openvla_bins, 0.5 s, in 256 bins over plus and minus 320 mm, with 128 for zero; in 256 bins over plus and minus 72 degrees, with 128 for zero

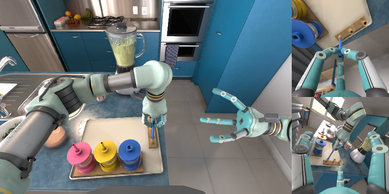R 209 62 447, -98 -14 15, 21 -67 71, 142, tips 0 -82 146, 71 41 147, -71 41 146. L 32 107 575, 0 73 69, 1 -69 73, 5, tips 0 11 147, 9 -5 147, -9 -5 147. Base. Head 0 43. Camera 644, 0 -73 -68

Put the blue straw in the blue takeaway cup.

128 128 128 128 128 128 255 128 128 128 128 128 128 128 128 128 128 119 119 128 128 128 0 128 127 127 126 129 127 130 129 127 128 128 128 128 128
